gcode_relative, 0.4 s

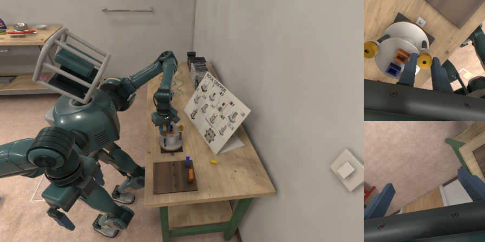R 317 -361 333, 0 0 -100, 0 100 0, 110. L 346 120 144, -1 -1 -100, -70 -71 1, 25. Base. Camera 606 -522 820, -20 73 -66, 96 29 3

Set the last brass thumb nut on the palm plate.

T2 G91 G1 X0.0 Y-0.1 Z-4.4 A0.0 B0.0 C0.0 S13.9
